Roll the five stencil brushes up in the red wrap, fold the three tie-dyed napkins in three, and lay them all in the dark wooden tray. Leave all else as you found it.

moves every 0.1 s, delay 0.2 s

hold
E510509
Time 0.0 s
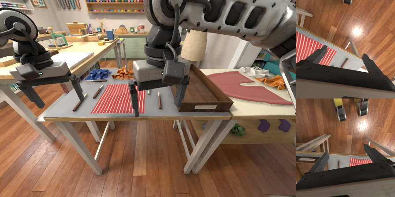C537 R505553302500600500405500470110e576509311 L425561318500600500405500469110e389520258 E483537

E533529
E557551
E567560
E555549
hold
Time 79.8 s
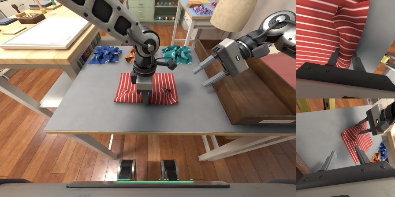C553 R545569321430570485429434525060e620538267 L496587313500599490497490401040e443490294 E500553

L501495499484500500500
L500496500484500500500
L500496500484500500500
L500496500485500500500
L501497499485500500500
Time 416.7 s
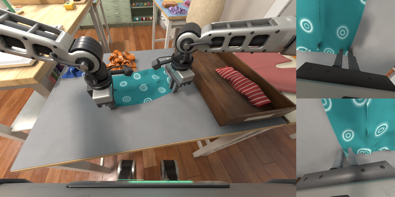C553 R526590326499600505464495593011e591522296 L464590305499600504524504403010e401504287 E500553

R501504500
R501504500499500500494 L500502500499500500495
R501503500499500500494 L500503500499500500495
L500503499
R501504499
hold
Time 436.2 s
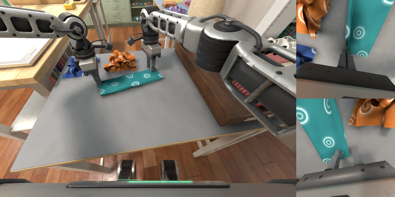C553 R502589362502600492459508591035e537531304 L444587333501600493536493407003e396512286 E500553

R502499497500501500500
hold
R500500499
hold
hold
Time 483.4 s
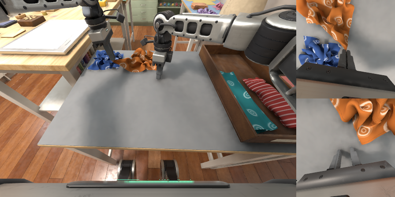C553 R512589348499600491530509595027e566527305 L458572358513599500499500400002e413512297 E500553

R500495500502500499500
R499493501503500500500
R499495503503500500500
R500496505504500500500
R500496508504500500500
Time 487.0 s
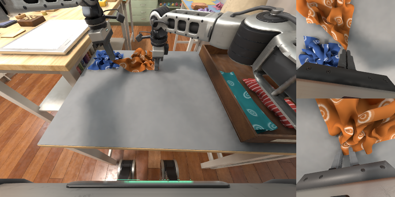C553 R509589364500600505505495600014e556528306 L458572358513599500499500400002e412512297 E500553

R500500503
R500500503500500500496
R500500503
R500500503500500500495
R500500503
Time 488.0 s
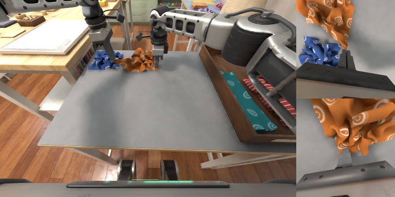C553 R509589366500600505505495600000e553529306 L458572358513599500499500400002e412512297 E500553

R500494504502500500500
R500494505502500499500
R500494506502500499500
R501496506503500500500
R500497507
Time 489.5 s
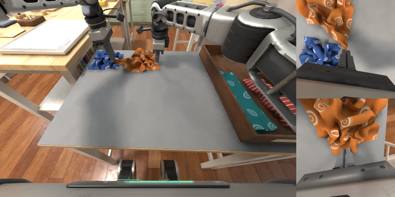C553 R510582372498599513505487599008e553525306 L459570358515599500499500400002e412512296 E500553

R507487494498500506500 L506485500500500498500
R508487492498499507505 L506484500500500498500
R509488490498499508500 L506483500500500498500
R510489488497499509504 L506482500
R511489487497499508500 L506481499499500499500
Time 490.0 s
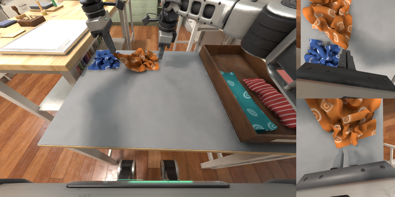C553 R514575368486599509505492599015e565523305 L462561358518598500499500400002e414509296 E500553

R511489485498499508504 L506482500500500498500
R510490484498499508500 L505483500500500498500
R510491484498498508503 L505482500500500498500
R509491485498498509500 L505482499500500498500
R508492485498499509504 L504482498500500498500
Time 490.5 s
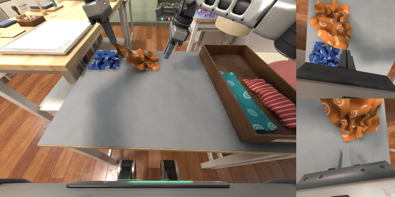C553 R520569360471596505504496600026e581523301 L465551357521598500499500400002e416506296 E500553

R505493486498499508500 L504482498500500498500
R503494488498498508500 L503482497500500498500
R501495489498499508500 L504481496500500498500
R500496490499500508503 L504480495500500498500
R499496490500500508500 L504480494500500498500e501489496
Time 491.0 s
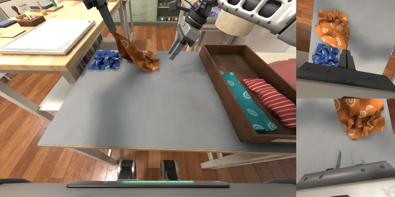C553 R522565352456590501502500600030e592526296 L467541356525597500499500400002e417502295 E500553

R499496490500499508500 L503481494500500497500e500489495
R499496490500500508500 L503481493
R499496491500500508500 L503481493499500498500
R499496491500500508500 L504481493499500497500
R498496491500500509503 L503482493500500497500
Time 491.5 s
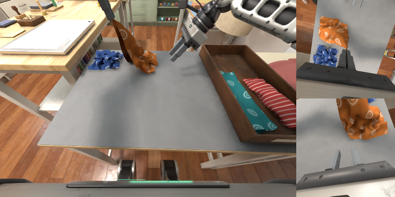C553 R522563347443582501502500600033e599529292 L469530352529596499499500400002e418497293 E500553

R498496491500500509500 L502482492500500498500
R498497491500500508500 L502483492500500498500
R498497491500500508500 L502484493500500498500
R498497491500500508503 L501485494500500498500
R498497492500500508500 L501486494500500498500
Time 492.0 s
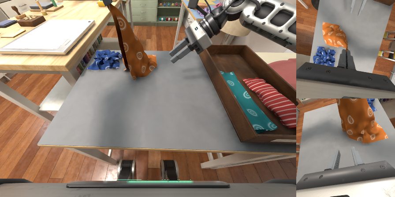C553 R521561342430572501502500600036e605534287 L470520348533594499499500400002e417494291 E500553

R498498492500499508500 L501486494
R498498493500500508500 L501487493500500499500
R498498493500500508500 L502487493500500499500
R498498493500500508500 L501486493500500499500
R498498494500500508504e506505492 L501486493500500499500
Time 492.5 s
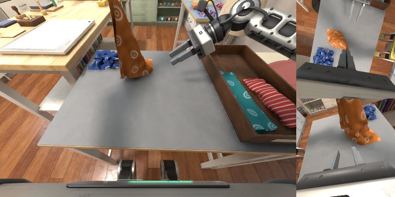C553 R520559337420560501502500600039e609538282 L471512345536593500499500400002e417491289 E500553

R498498494500500508500e506504492 L501487492500500499500
R498498494500500508500 L501487492500500498500
R499498495500500508500 L501488493
R499499496500500508500 L500488493499500499500
R499499497500500508500 L501488493
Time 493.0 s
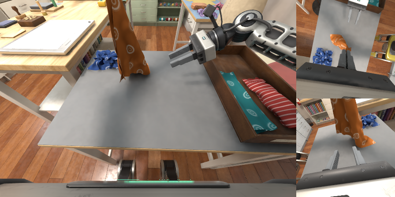C553 R519558334412547502502500600043e612541278 L471505340538592500499500400002e417488287 E500553

R499499498501500508503 L501488493500500499500
L501489493
R500500499500500502500 L500491493500500499500
L500491494500500498500
L500491495
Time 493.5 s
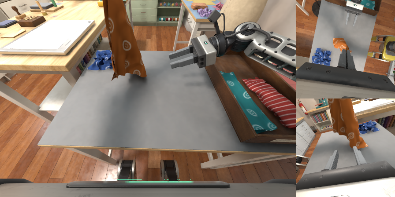C553 R518558333407537502502500600046e613545275 L472499337539592499499500400002e417486285 E500553

L501492495500500499500
L501494496500500499500
L500495497500500499500
L500496497500500499500
L500497498500500499500
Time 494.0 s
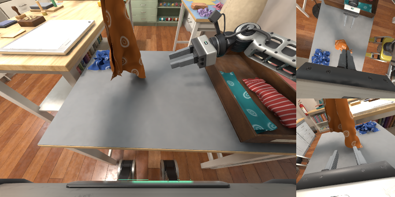C553 R518558333407537502502500600046e613545275 L472495334542591499499500400002e416485284 E500553

hold
hold
hold
hold
hold
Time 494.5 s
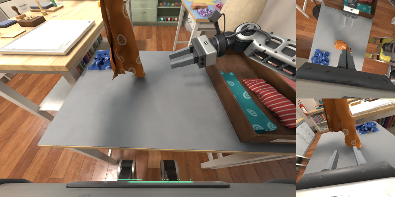C553 R518558333407537502502500600046e613545275 L472494334543591499499500400002e416485284 E500553

hold
hold
hold
hold
hold
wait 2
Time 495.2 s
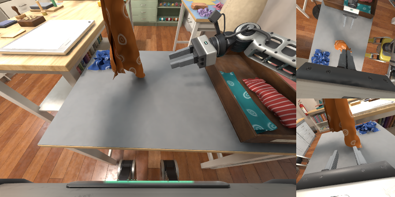C553 R518558333407537502502500600046e613545275 L472494334542591499499500400002e416485284 E500553

hold
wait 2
R495499495500501501497
R489498489501502503500
R486497484502503503497
R485496482502504503495
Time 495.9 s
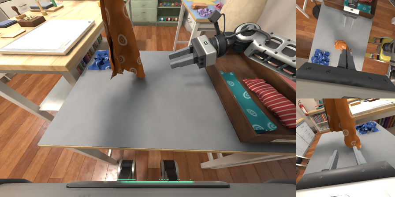C553 R517558331407536503503500600043e614545274 L472494334542591499499500400002e416485284 E500553

R483496481501504503500
R481496480501503504497
R480496480501503504500
R480497480501503503500
R480496483501504503500
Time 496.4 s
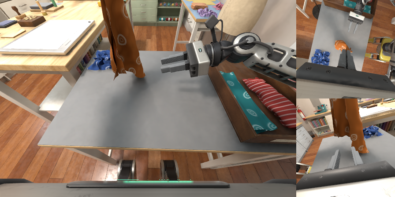C553 R507556321405530510510497599035e616545271 L472494334542591499499500400002e416485284 E500553

R481497485501504503495
R482498489501503503500
R483498493501503504500e495491510
R484499497501503503500
R485501500
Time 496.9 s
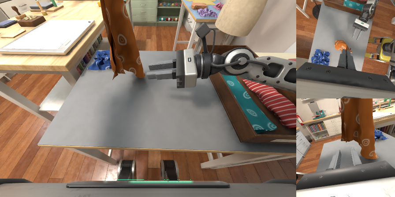C553 R497554313404524517517496599030e615542274 L472494334542591499499500400002e416485284 E500553

R486502502500502501500e490486515
R486502502500502501497e491494513
R486502501500502501500e489511510
R486503503500502501500
R487504503501502502500
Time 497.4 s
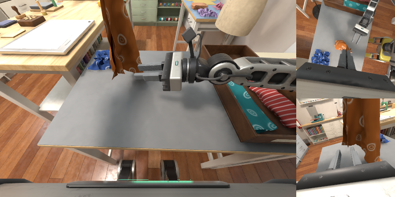C553 R488555313404521521520496598027e609539281 L472494334542591499499500400002e416485284 E500553

R488503503501503502497
R491502503500503501500
R493502502500503501500
R496501501
R498500500
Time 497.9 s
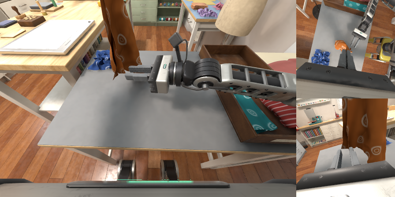C553 R482556314405518525525496597024e603553283 L472494334542591499499500400002e416485284 E500553

hold
R500501500
hold
hold
R500501502
R500501503
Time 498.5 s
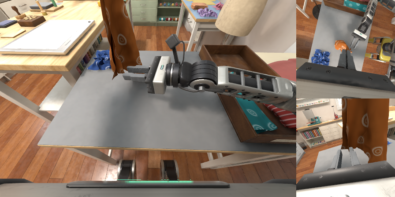C553 R481557315405517526526496596024e603554283 L472494334542591499499500400002e416485284 E500553

R499501503501501501500
R498501503
R497502503
R495501503
R493501502
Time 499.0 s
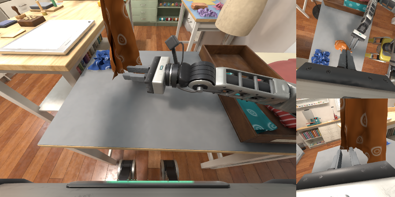C553 R480557316405516528527495596024e602556283 L472494334542591499499500400002e416485284 E500553

R492501502
R491502502
R491501502
R494501502
R496501501
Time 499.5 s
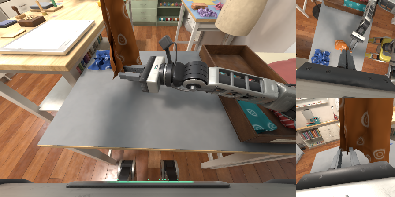C553 R476558317405516527527495596024e597559286 L472494334542591499499500400002e416485284 E500553

hold
hold
hold
R500500500500500500488
R500500501
hold
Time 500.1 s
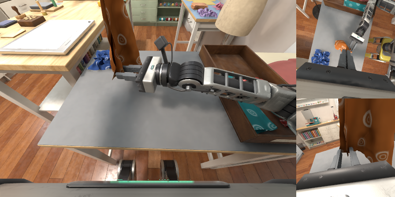C553 R475558318405516528527495596024e596559286 L472494334542591499499500400002e416485284 E500553

hold
R500500500500500500488
hold
R500500501
hold
